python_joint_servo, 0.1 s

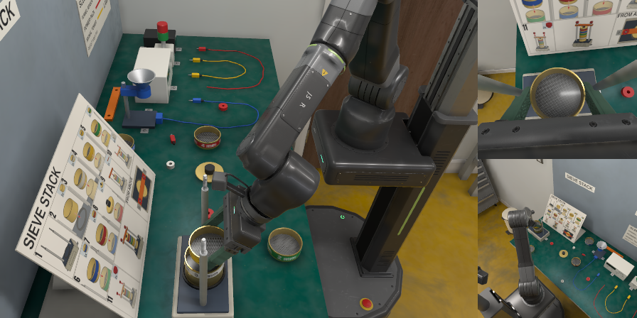R joints -51 44 77 138 -42 77, 487 442 951, 58 1 -81, 2 -100 0, 78. Torso joints 476. Base. Camera 485 902 1602, -7 -73 -68, -100 3 6
arm.servo_j([-0.886, 0.775, 1.336, 2.414, -0.737, 1.349])
arm.gripper.move(0.078)
torso.move(0.476)
base.move(0.000, 0.000, 0.000)

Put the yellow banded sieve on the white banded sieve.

arm.servo_j([-0.872, 0.788, 1.320, 2.414, -0.730, 1.337])
arm.gripper.move(0.068)
